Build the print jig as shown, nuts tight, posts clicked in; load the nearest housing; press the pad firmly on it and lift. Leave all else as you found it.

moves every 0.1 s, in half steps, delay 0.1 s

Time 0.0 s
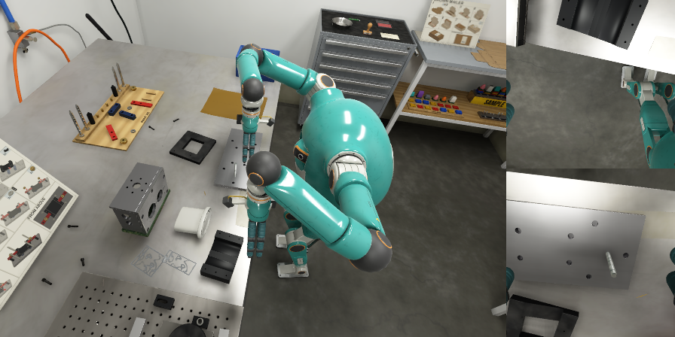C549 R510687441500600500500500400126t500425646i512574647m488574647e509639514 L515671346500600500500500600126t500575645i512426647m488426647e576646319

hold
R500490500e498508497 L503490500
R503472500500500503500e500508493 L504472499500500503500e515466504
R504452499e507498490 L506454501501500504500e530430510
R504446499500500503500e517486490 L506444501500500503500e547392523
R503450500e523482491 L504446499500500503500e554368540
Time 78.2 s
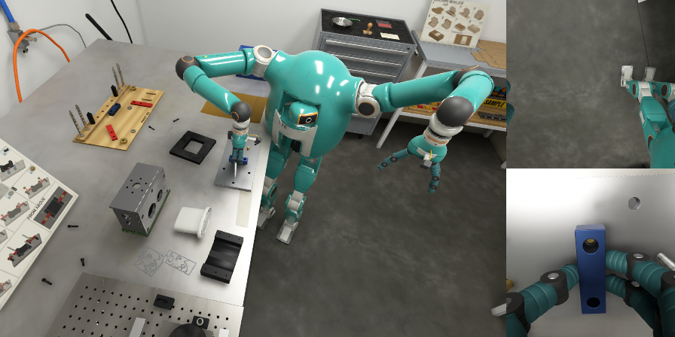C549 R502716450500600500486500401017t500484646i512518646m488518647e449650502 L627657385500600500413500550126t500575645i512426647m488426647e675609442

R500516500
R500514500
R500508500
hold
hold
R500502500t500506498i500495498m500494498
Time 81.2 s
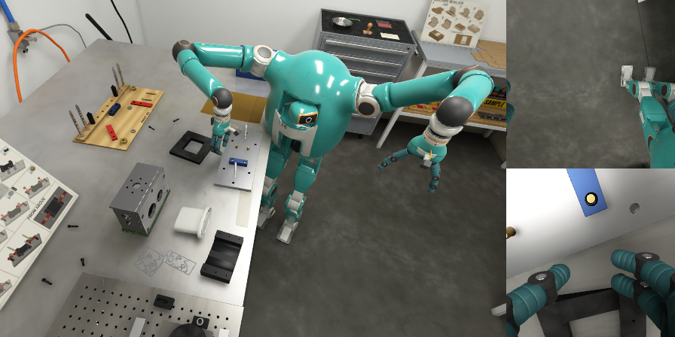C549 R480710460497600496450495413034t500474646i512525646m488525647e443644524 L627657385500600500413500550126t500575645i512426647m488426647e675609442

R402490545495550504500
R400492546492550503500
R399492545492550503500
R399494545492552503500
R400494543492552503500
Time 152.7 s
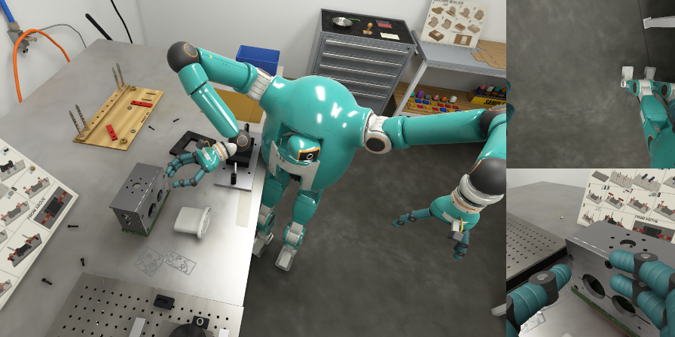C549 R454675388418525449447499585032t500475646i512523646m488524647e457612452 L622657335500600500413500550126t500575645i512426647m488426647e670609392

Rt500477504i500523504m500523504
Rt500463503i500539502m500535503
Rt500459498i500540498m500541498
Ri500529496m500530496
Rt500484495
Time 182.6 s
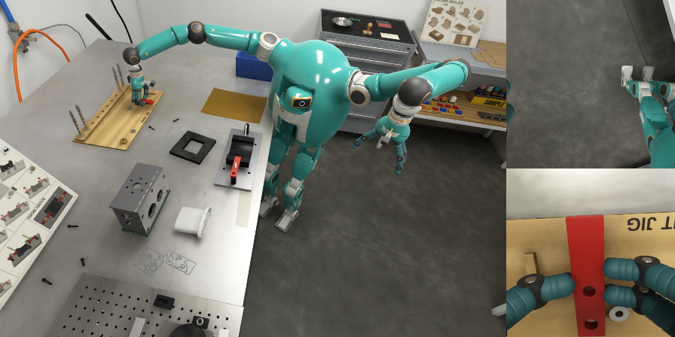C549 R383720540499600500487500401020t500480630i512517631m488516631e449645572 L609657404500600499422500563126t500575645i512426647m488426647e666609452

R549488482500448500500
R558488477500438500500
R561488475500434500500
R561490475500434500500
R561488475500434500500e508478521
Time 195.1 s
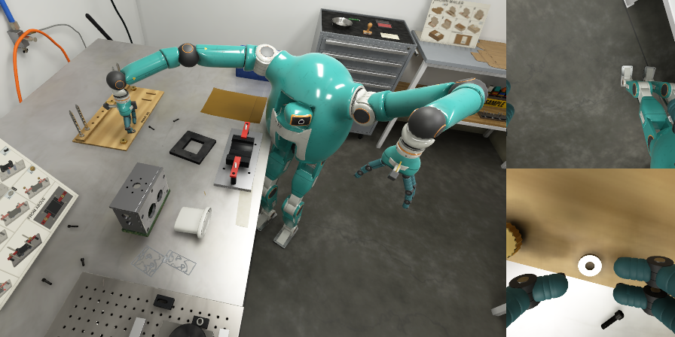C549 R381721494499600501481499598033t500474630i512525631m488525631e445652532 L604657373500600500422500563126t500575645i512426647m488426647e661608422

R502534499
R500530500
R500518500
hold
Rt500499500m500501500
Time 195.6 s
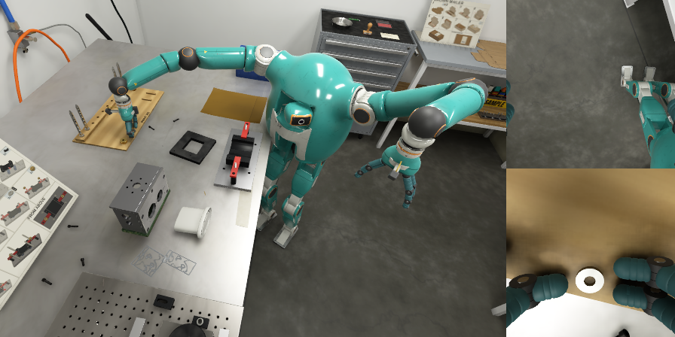C549 R381727494499600501481499598033t500474630i512525630m488524630e445655531 L604657373500600500422500563126t500575645i512426647m488426647e661608422

hold
Rt500504500i500496500m500496500
Rt500505500
Ri500495500m500496500
Rt500503500i500496500m500496500
Ri500496501m500496501
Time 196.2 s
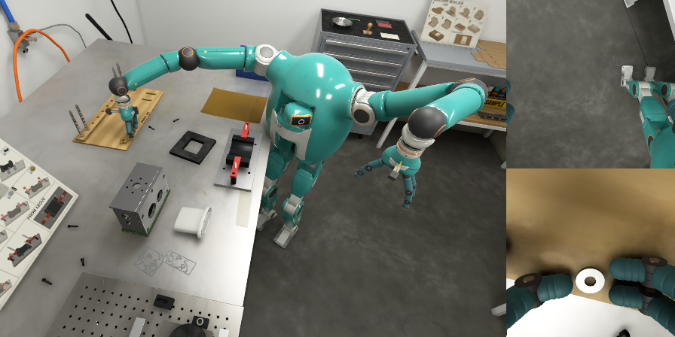C549 R381727494499600501481499598025t500478629i512521630m488521630e445655531 L604657373500600500422500563126t500575645i512426647m488426647e661608422

Rt500502501i500496501m500496501
Rt500503501i500496501m500496501
Rt500504500i500495500m500495500
Rt500504500i500495500m500495500
Rt500504500i500495500m500495500
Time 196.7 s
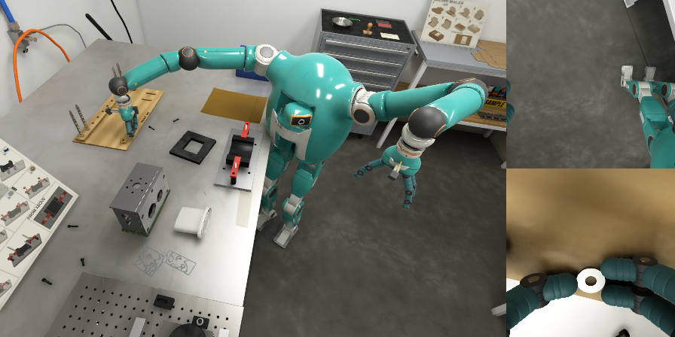C549 R381727494499600501481499598015t500482629i512515630m488515630e445655531 L604657373500600500422500563126t500575645i512426647m488426647e661608422

Rt500498500i500495500m500500501
Rt500500499i500499499m500499499
Rt500503498i500498498m500498498
Ri500499499
Rt500504499m500497500
Ri500498499
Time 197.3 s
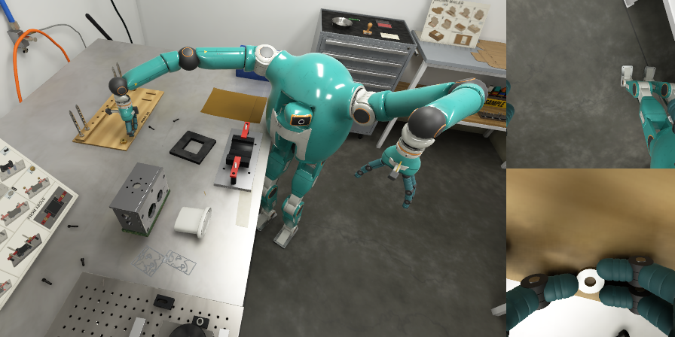C549 R381727494499600501481499598013t500483629i512513630m488514630e445655531 L604657373500600500422500563126t500575645i512426647m488426647e661608422

Rm500497499
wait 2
R500492500
R500480500
R500466500
R500462500
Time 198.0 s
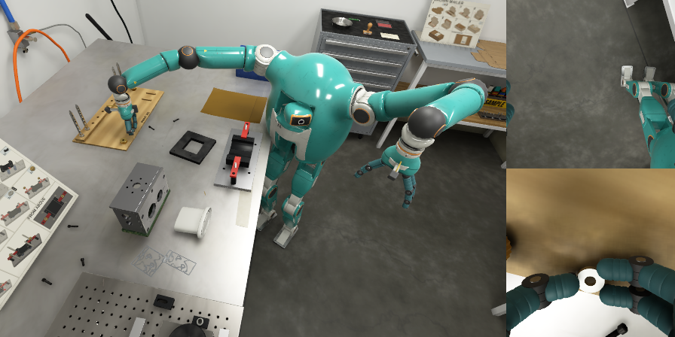C549 R381724494499600501481499598013t500483629i512513630m488514631e445654531 L604657373500600499422500563126t500575645i512426647m488426647e661608422

R501476502
hold
hold
R499500498
hold
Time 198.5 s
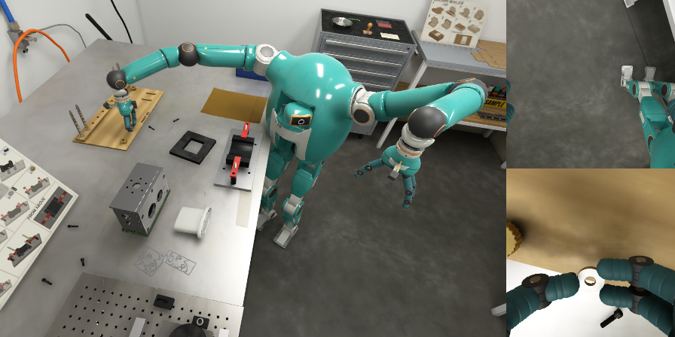C549 R381720495499600501481499598013t500483629i512513630m488514631e445651533 L604657373500600500422500563126t500575645i512426647m488426647e661608422

hold
R523494488500510500500e501476522 L500500500
R549486476498522501500e498456538
R571480468500532500500
R582476460499538498500
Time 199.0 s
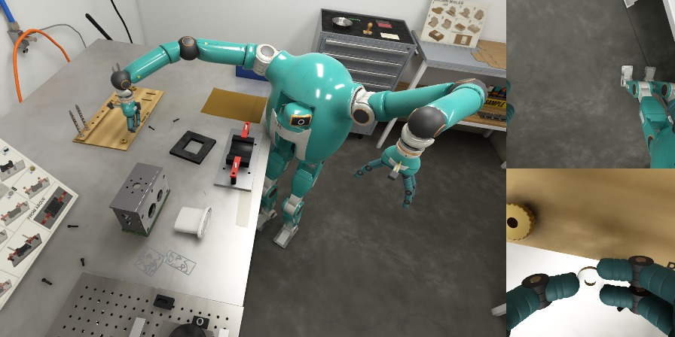C549 R388718491499600500492500600013t500483629i512513630m488514631e445646536 L604657373500600499422500563126t500575645i512426647m488426647e661608422

R588476455499542498500
R591476455499544498500
R591476455499544498500
R591476455499544498500
R590478454499544498500
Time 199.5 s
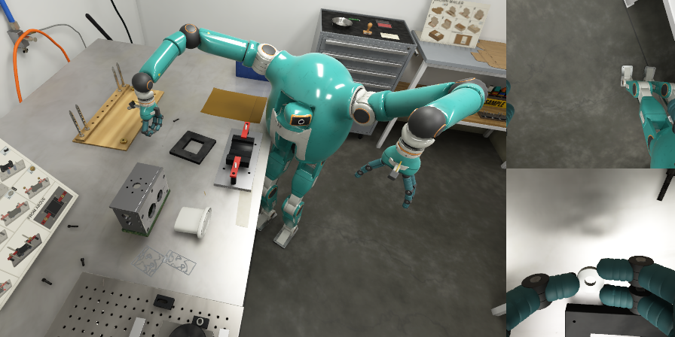C549 R413711478499600499531502595013t500483629i512513630m488514631e446637543 L604657373500600500422500563126t500575645i512426647m488426647e661608422

R592480452499542498500
R592480452497542500500e506476481
R591482455497544500500e508474477
R591482455499544498500
R591482455499544498500
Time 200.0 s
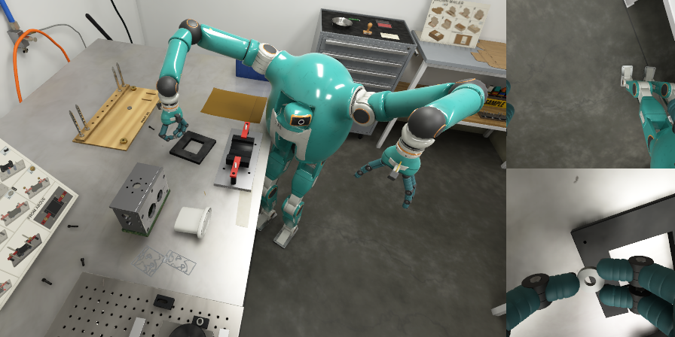C549 R438706465498600497566504575013t500483629i512513630m488514631e448631539 L604657373500600500422500563126t500575645i512426647m488426647e661608422

R593486454499544498500
R592484452499544498500
R593484451499544498500e517476443
R593486454497544500500e524474438
R593488454498544501500
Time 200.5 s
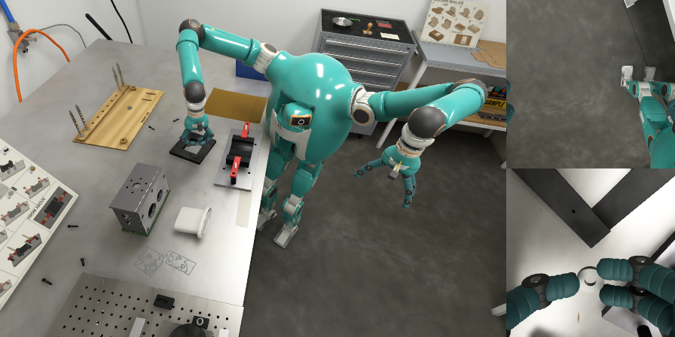C549 R463702452497600497590504542013t500483629i512513630m488514631e451625526 L604657373500600500422500563126t500575645i512426647m488426647e661608422

R592486452498544501500
R592492452500544500500
R592492452499544498500
R593492454497544500500
R585496457498540501500
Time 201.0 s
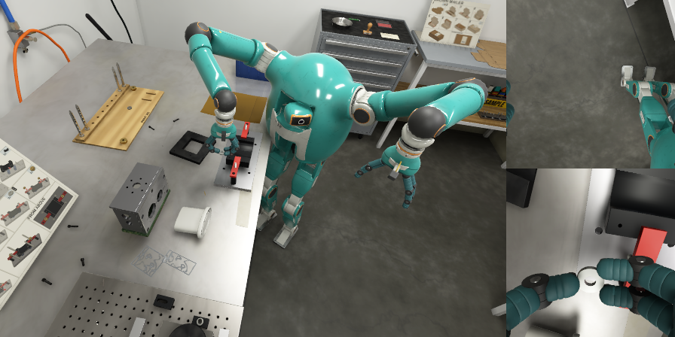C549 R488699438495600497600505502013t500483629i512513630m488514631e460620507 L604657373500600500422500563126t500575645i512426647m488426647e661608422

R559514472500528500500
R527530485500514500500e519504471
R506524495
R502508499
hold
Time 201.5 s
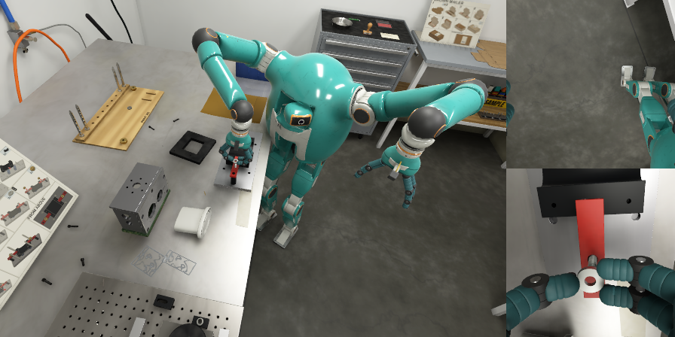C549 R499703433494600498599506485013t500483629i512513630m488514631e468619495 L604657373500600500422500563126t500575645i512426647m488426647e661608422

hold
R500508503
R500514503502500499500
R500518500
R502518499
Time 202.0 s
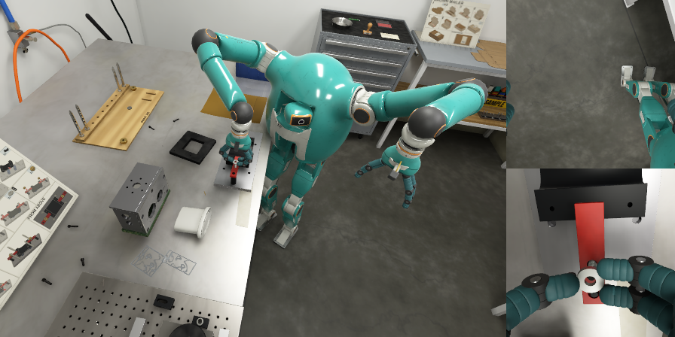C549 R499705433494600499599505485013t500483629i512513630m488514631e468620495 L604657373500600500422500563126t500575645i512426647m488426647e661608422

R500518500
R501518502
R500518500
R500518500
hold
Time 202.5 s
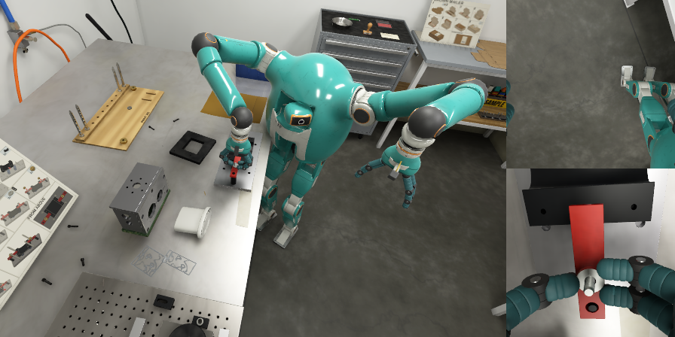C549 R499710433494600499599505485013t500483629i512513630m488514631e468623493 L604657373500600499422500563126t500575645i512426647m488426647e661608422

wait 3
Rt500502499i500499500
Rt500501500m500499500
Rt500499500i500501500m500501500
Rt500498500i500502500m500502500
Rt500496500i500504500m500504500
Rt500495500i500505500m500505500
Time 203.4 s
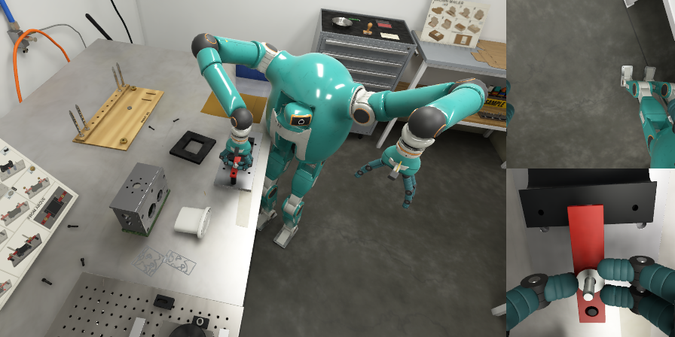C549 R499710433494600499599505485015t500482629i512514630m488515630e468623493 L604657373500600500422500563126t500575645i512426647m488426647e661608422

Rt500494500i500509500m500509500
Rt500496500i500509500m500508500
Rt500498500i500507501m500504500
Ri500502500
R500498500
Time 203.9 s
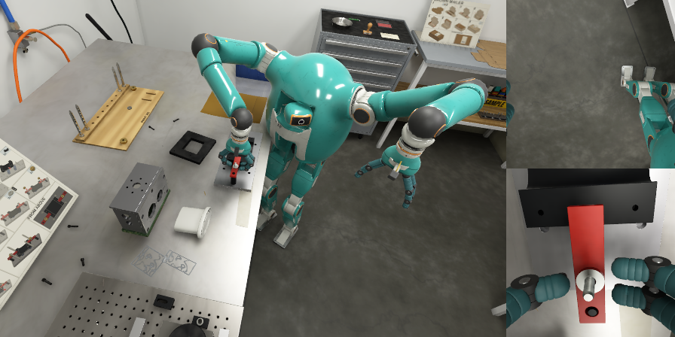C549 R499710433494600499599505485031t500476629i512524630m488523630e468623493 L604657373500600500422500563126t500575645i512426647m488426647e661608422

R500480500i500499500
R500458500
R500448500
R500452500
R500470500
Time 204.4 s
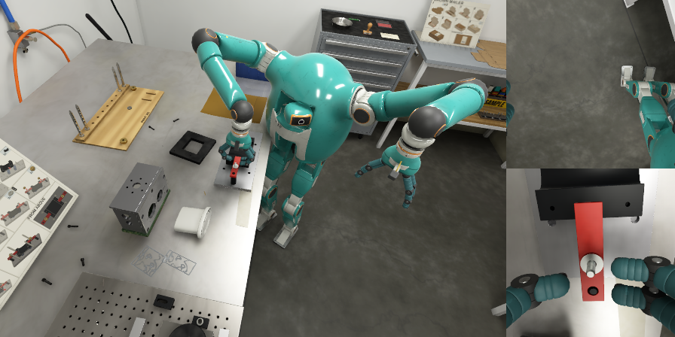C549 R499702433494600498599505485031t500476629i512523630m488523630e468620495 L604657373500600500422500563126t500575645i512426647m488426647e661608422

hold
hold
hold
B500500501
R500500500 B505503511
B514508529
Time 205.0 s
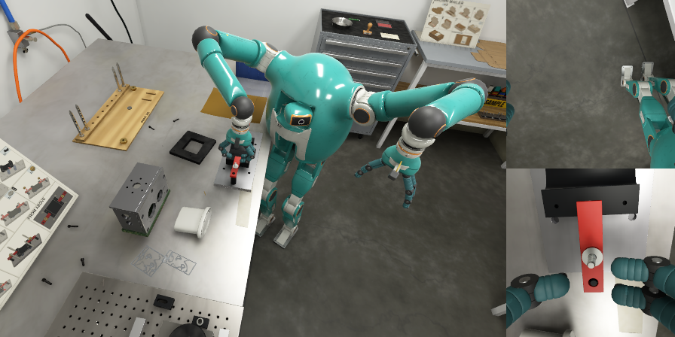C549 R499699433494600498599505485031t500476629i512523630m488523630e468618496 L605657373500600499422500563126t500575645i512426647m488426647e661608422

B522513544
R500504490502500499500 B524515548
B521513541
B513507525
hold
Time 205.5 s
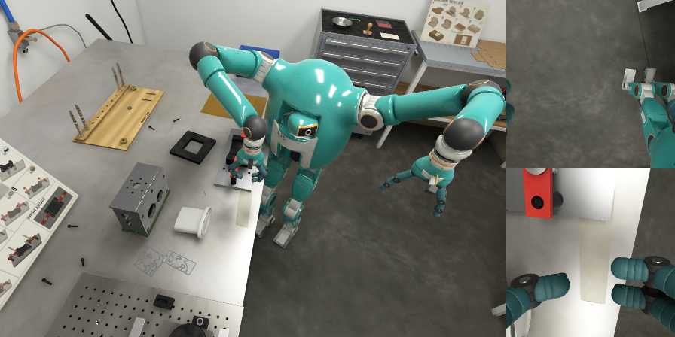C549 R511700409495600498600505500030t500476629i512523630m488523630e470619469 L624658365500600500414500551126t500575645i512426647m488426647e672608423

hold
hold
hold
hold
hold
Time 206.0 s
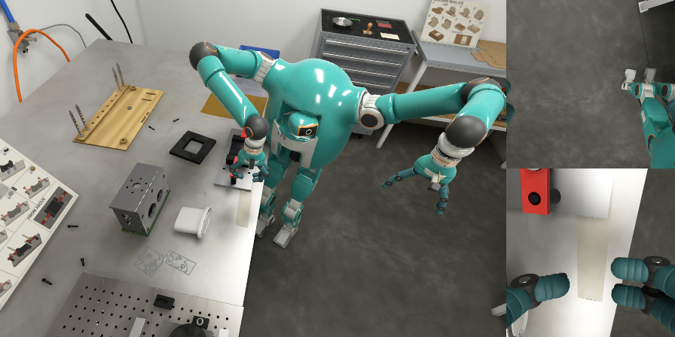C549 R511699409495600498600505500030t500476629i512523630m488523630e470618467 L624657367500600500414500550126t500575645i512426647m488426647e672608423

hold
hold
hold
hold
R479500518500498500500t500498500i500502500m500502500
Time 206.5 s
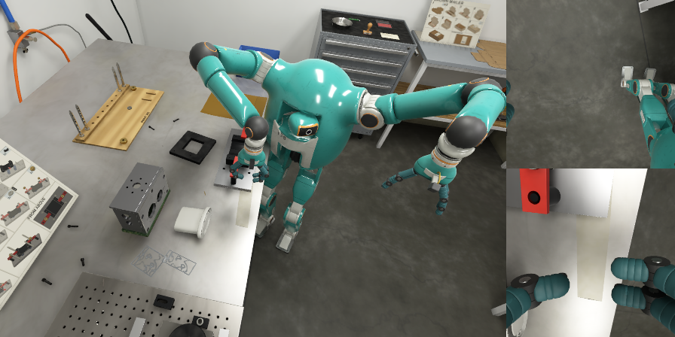C549 R511699409495600498600505500030t500476629i512523630m488523630e470618467 L624657367500600500414500550126t500575645i512426647m488426647e673608423

R454500539500496500500
R433502557500496500500
R421504568502494499500
R416504572502494499500
R416502572502494499500
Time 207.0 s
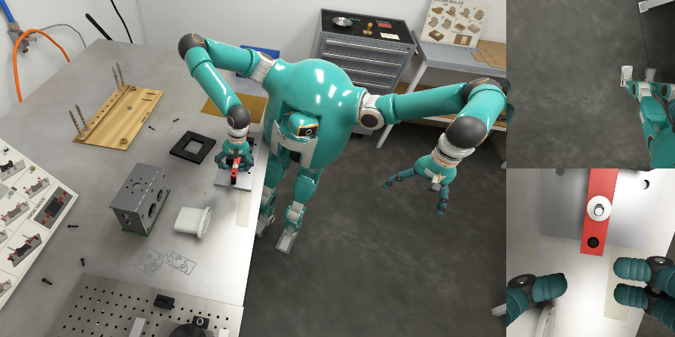C549 R495700423496600498600504505034t500474629i512525630m488525630e459618480 L624657367500600500414500550126t500575645i512426647m488426647e673608423

R416502572502494499500e456504595
R418504570502494499500
R418504570500494500500
R416504572501494502500
R416506572503494500500
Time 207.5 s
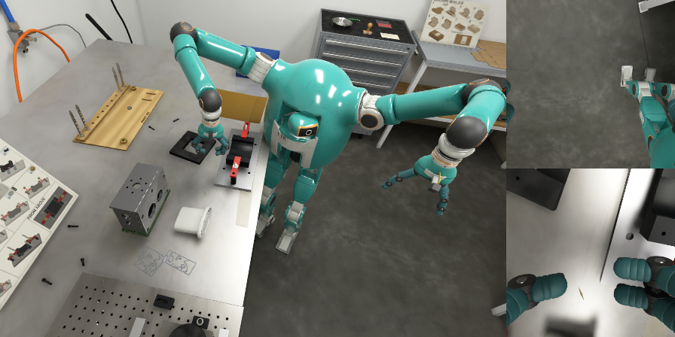C549 R472701443497600498599503510034t500474629i512525630m488525630e447621507 L624657367500600500414500550126t500575645i512426647m488426647e673609423

R416506572502494499500
R416508572502494499500e497518594
R416508572501494502500e504516586
R417508569501494502500e508518581
R416510572502496499500
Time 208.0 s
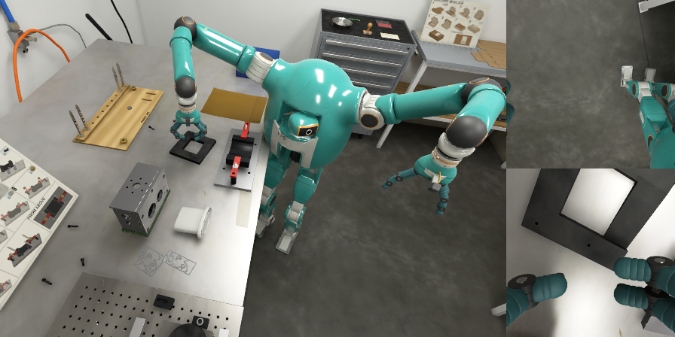C549 R450703463497600498599503516034t500474629i512525630m488525630e445626533 L624657367500600499414500550126t500575645i512426647m488426647e673608423

R416508572502494499500
R418508570501494502500
R417510569501494502500
R415510570500494500500
R418510570500494500500
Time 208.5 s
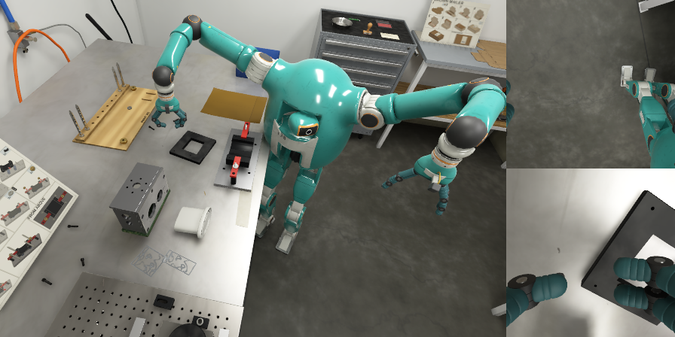C549 R427705483498600499598502522034t500474629i512525630m488525630e449632552 L624657367500600500414500550126t500575645i512426647m488426647e672608423

R418510570501494502500
R418512570503494500500
R415512570502494499500
R415512570500494500500
R418514570501494502500
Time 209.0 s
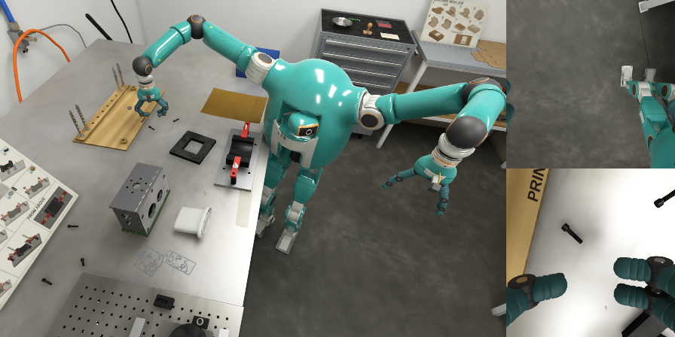C549 R404708503499600500596501527034t500474629i512525630m488525630e451633558 L624657367500600500414500550126t500575645i512426647m488426647e673608423

R418514570501494502500
R418514568500494500500
R418514570500494500500
R419516569501494502500
R426514562501494502500
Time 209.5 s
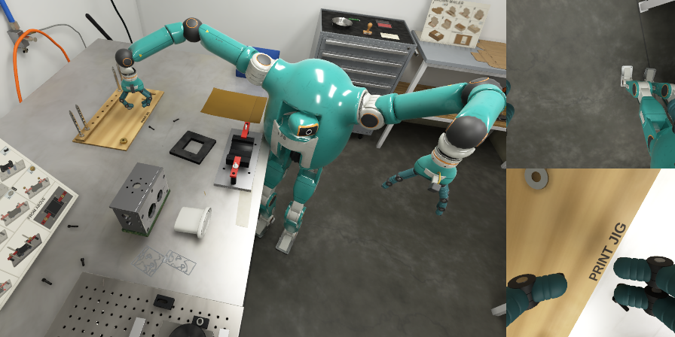C549 R382712523500600500595500532034t500474629i512525630m488525630e448634553 L624657367500600500414500550126t500575645i512426647m488426647e672608423

R434512556
R443518547501496502500
R460534534
R475538521500498500500
R489522508
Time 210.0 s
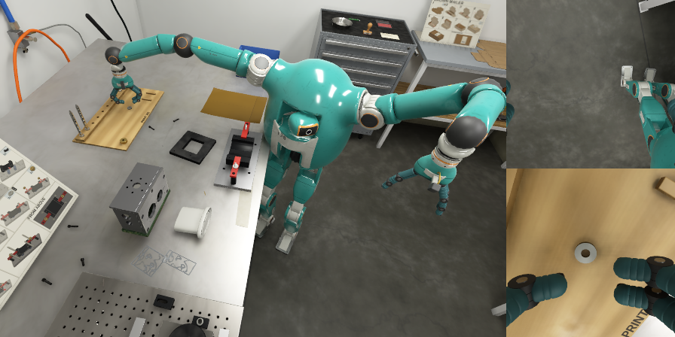C549 R367718535500600501593500536034t500474629i512525630m488525630e441645538 L624657367500600500414500550126t500575645i512426647m488426647e672608423

hold
R500498500501500502500
hold
hold
R498516501
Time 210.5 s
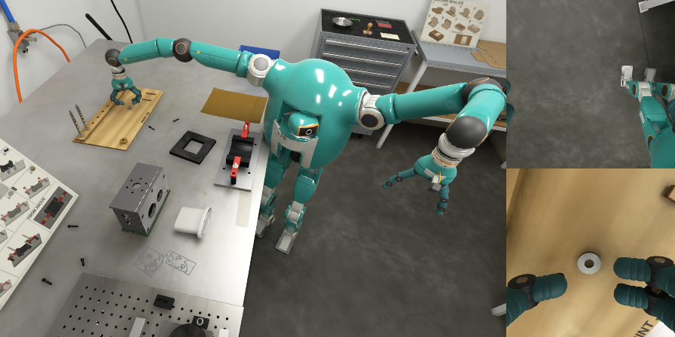C549 R366720536500600501593500536034t500474629i512525630m488525630e440648536 L624657367500600500414500550126t500575645i512426647m488426647e672608423

R498532501
R500536500
R500532500
R501520502
hold
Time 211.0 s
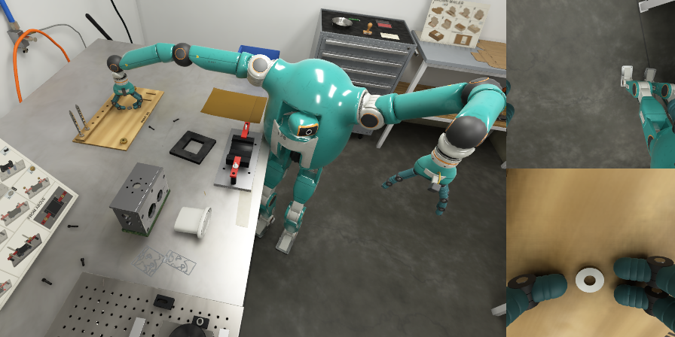C549 R366727536499600501593500536034t500474629i512525630m488525630e440653534 L624657367500600499414500550126t500575645i512426647m488426647e672608423

R500506500
Ri500501501m500501501
hold
Rt500505501i500497501m500497501
Ri500496501m500496501
hold
Rt500503500i500496500m500496500
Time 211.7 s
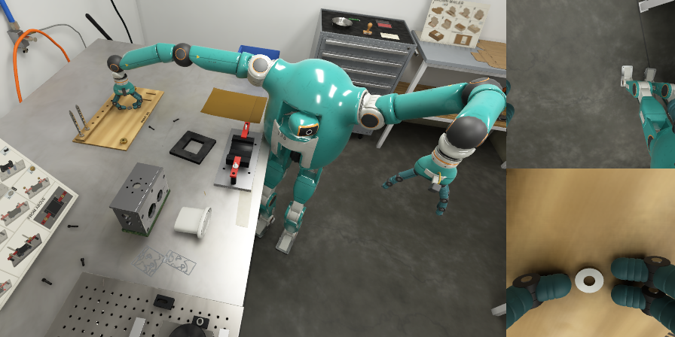C549 R366727536499600501593500536028t500477629i512522630m488522630e440653534 L624657367500600500414500550126t500575645i512426647m488426647e672608423

Ri500495500m500495500
Rt500502500
Rt500503501i500496501m500496501
Ri500496501m500496501
Rt500503501i500496501m500496501
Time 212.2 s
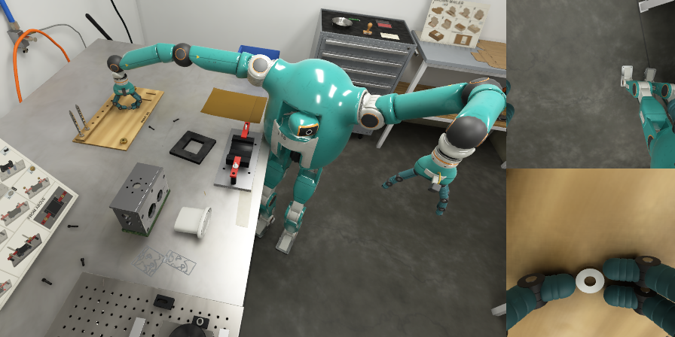C549 R366727536499600501593500536019t500481629i512517630m488517630e439653534 L624657367500600500414500550126t500575645i512426647m488426647e672608423

Rt500504500i500495500m500495500
Rt500504500i500495500m500495500
Rt500499500i500495500m500500501
Rt500500499i500499499m500499499
Rt500503498i500498498m500498498
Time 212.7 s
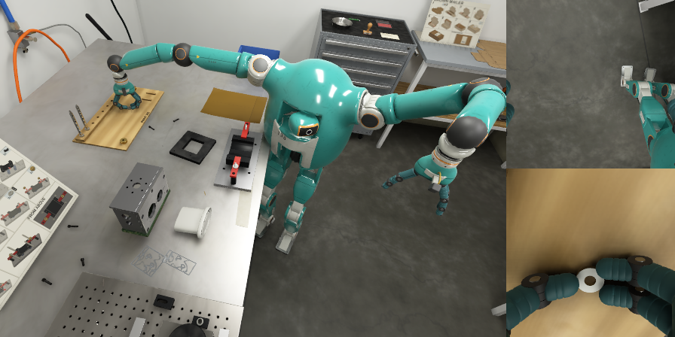C549 R366727536499600501593500536014t500482630i512512631m488514631e440653534 L624657367500600500414500550126t500575645i512426647m488426647e672608423

Ri500499499m500498499
hold
Ri500498500
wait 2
R500494500
R500482500
R500464500
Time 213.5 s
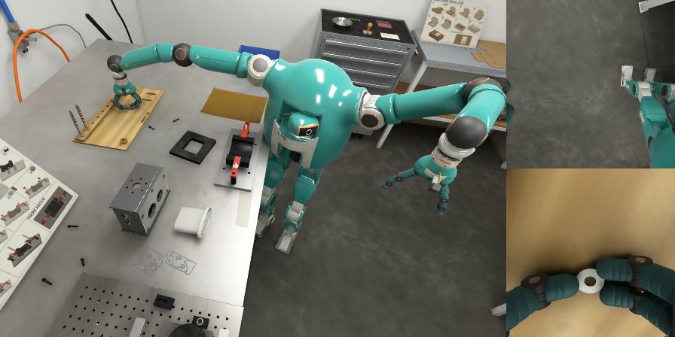C549 R366726536500600501593500536013t500483629i512512630m488514630e440653534 L624657367500600500414500550126t500575645i512426647m488426647e672608423

R500450500
R500442500t500503499i500497498m500496498
R500448500
R501468502
hold
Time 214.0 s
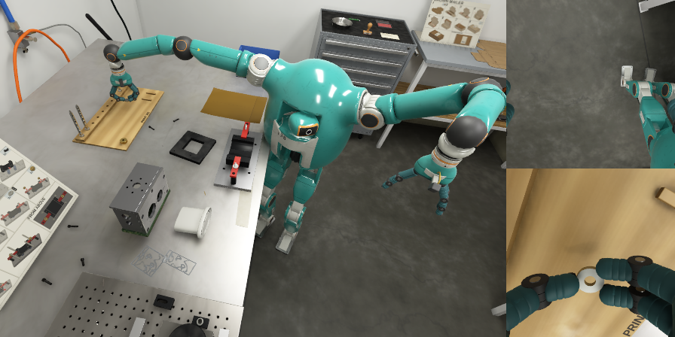C549 R366714536500600501593500536013t500483629i512512630m488514631e441646536 L624657367500600500414500550126t500575645i512426647m488426647e672608423

hold
hold
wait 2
B493503500
B482507500
B470513500
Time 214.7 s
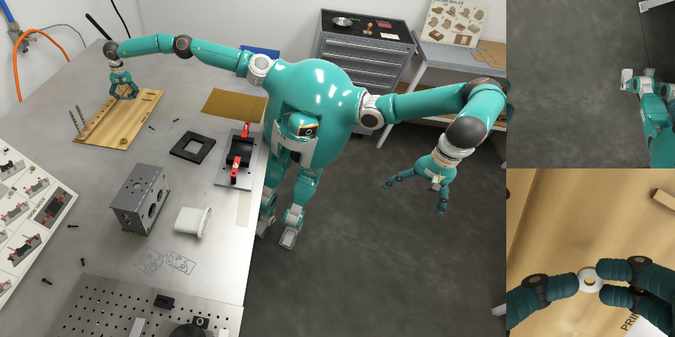C549 R367713536500600501593500536013t500483629i512512630m488514630e442645537 L624657367500600500414500550126t500575645i512426647m488426647e673608424

B460518499
B452521499
B446523500
B443525500
B444525499
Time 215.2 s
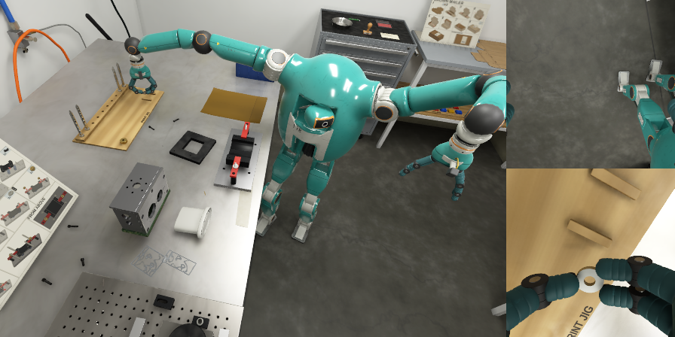C549 R387713552500600501593500536013t500483629i512512630m488514630e461645552 L644657382500600500414500550126t500575645i512426647m488426647e693608439

B447523499
B453520500
B461517500
B471513500
B483507500
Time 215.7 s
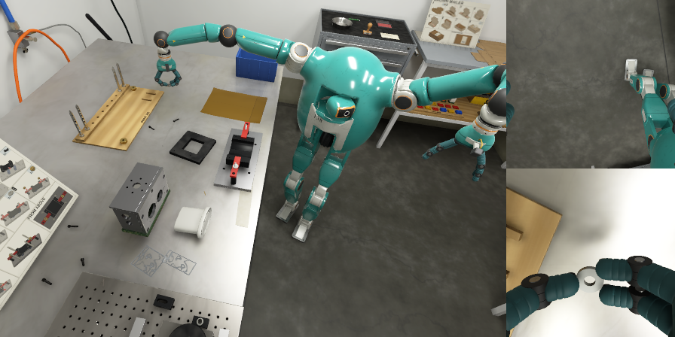C549 R412712570499600501593500536013t500483629i512512630m488514630e485645570 L669657400500600499414500550126t500575645i512426647m488426647e717608456

hold
hold
hold
hold
hold
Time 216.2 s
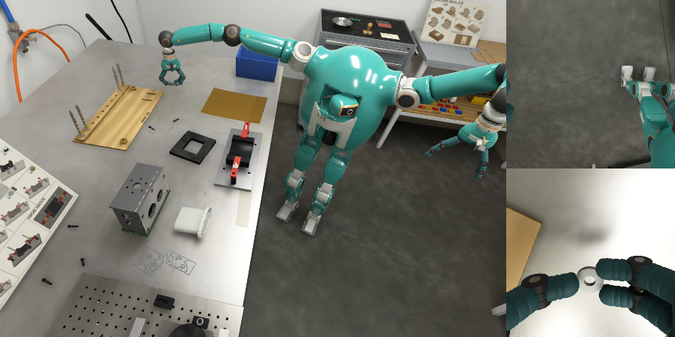C549 R414713572500600501593500536013t500483629i512512630m488514630e489645573 L671657402500600500414500550126t500575645i512426647m488426647e720608459

hold
hold
hold
hold
hold
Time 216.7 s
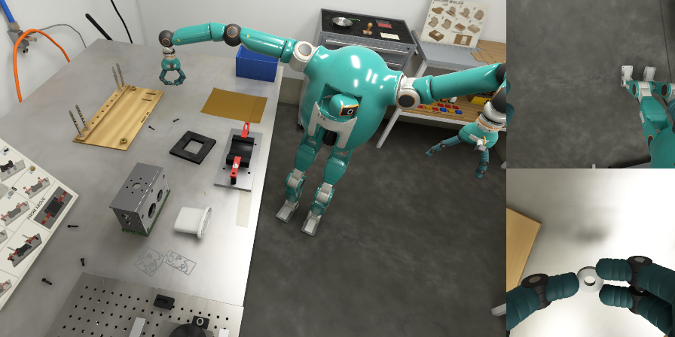C549 R415713573500600501593500536013t500483629i512512630m488514630e489645573 L672657402500600500414500550126t500575645i512426647m488426647e720608459

R518496484500504500500
R540494466500506500500
R560490451498508501500
R574488438498512501500
R579486432498512501500
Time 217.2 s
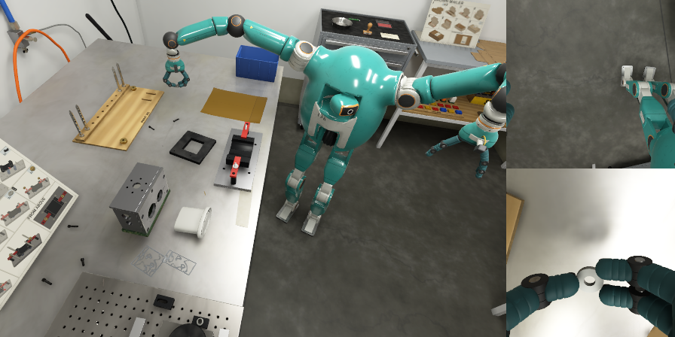C549 R422712566499600501595500532013t500483629i512512630m488514630e493637583 L672657402500600500414500550126t500575645i512426647m488426647e721608459

R581488431499512498500
R581488431499514498500
R583488431499514498500
R582486432497512500500
R581488431497512500500
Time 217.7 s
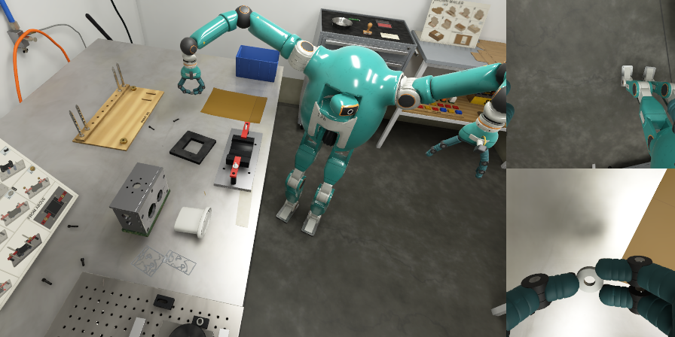C549 R444708547498600500598502520013t500483629i512512630m488514630e500633595 L672657402500600500414500550126t500575645i512426647m488426647e720608459

R579488432500512500500
R581488431500512500500
R581488431499514498500
R582488432499514498500
R580488434498512501500
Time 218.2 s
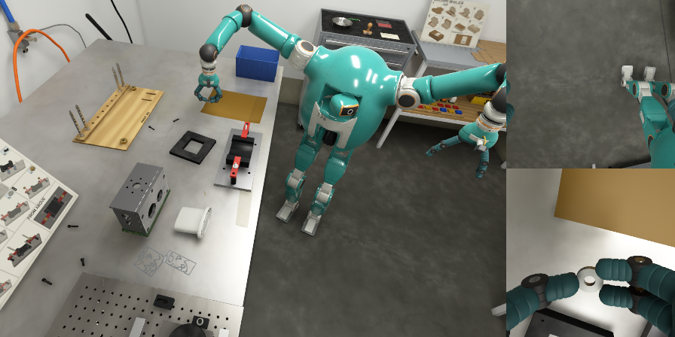C549 R466705528497600499600503508013t500483629i512512630m488514630e500632594 L672657402500600500414500550126t500575645i512426647m488426647e720608459

R579486432498512501500
R579486432499514498500
R579488432499514498500e483492446
R581488431500512500500e482486439
R579486432498512501500
